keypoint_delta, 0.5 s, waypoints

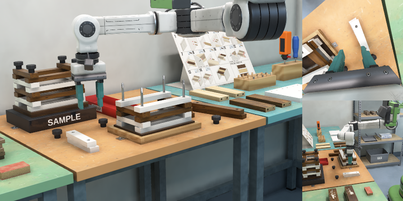R -191 353 1457, 0 100 0, -94 0 -34, 48. Base. Camera 1280, -1 23 97, 100 3 0

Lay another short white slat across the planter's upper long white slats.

R473552471492500516508499484 B500500500
